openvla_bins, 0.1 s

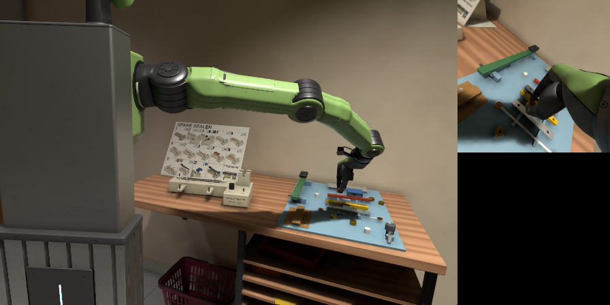R 401 127 1015, -12 95 29, 9 -28 96, 4, tips 15 33 124, 16 60 126, 6 44 67, -10 41 59. Base. Camera 1235, 4 -98 -20

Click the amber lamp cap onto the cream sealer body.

122 128 145 132 135 125 0 128 128 128 128 128 128 128 128 128 128 128 128 128 128 128
